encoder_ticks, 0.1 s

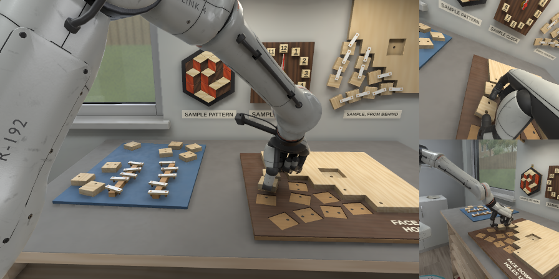R joints 65 26 97 35 37 -64, 440 -547 30, 11 12 -99, 76 -65 1, 25, tips 23 34 155, 24 98 157, 9 64 90, -14 60 80, -31 59 73. Torso joints 524. Base. Camera -145 -185 389, 90 -28 -32, -30 -95 -1
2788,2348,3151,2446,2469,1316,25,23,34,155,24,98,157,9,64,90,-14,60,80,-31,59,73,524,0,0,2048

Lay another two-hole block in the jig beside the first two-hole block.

2787,2351,3153,2453,2464,1310,10,24,44,152,26,88,153,9,64,90,-15,61,80,-30,59,73,524,0,0,2048
